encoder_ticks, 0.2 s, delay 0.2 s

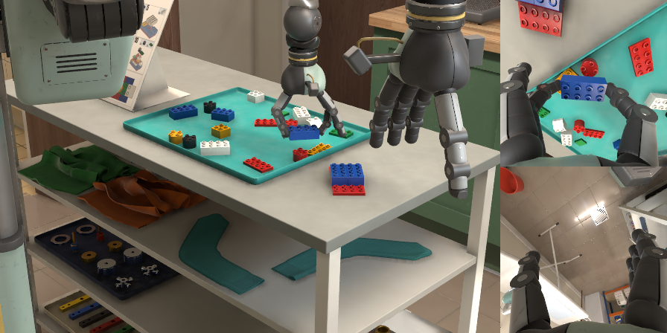R joints 3 130 -11 106 -70 36 17, 383 -551 345, 0 0 -100, 0 100 0, 126, tips 0 -75 145, 23 74 147, 0 74 147, -23 74 147. L joints 88 41 -105 96 -73 -5 134, 537 232 71, 3 0 -100, -98 18 -3, 58, tips 0 38 145, 23 -78 145, 0 -37 146, -23 -78 145. Torso joints 818. Base. Camera -42 -1297 702, 26 88 -40, 96 -29 -1
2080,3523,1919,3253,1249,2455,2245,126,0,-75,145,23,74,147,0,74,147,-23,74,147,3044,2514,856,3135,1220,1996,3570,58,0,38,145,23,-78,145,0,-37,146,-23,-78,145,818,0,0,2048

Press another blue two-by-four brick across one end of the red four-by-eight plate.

2082,3523,1918,3254,1249,2455,2245,126,0,-75,145,23,74,147,0,74,147,-23,74,147,3034,2353,868,2978,1218,2024,3495,43,0,24,142,23,-78,145,0,-16,142,-23,-78,145,818,0,0,2048
